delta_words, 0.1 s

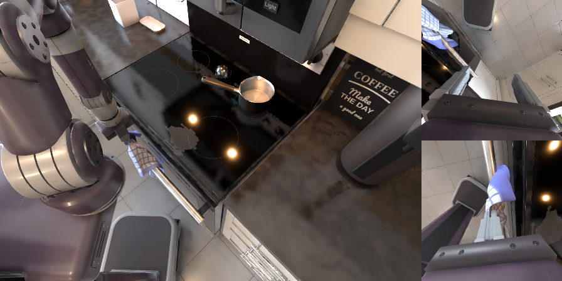R -311 654 400, 0 100 0, 72 0 69, 2. L -650 416 457, 0 100 0, -100 0 2, 94. Camera 1617, -1 86 52, 100 2 0

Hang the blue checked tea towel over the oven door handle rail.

R left 10 down 34 near 8 tipaway 0 close 2 L right 0 tipaway 0
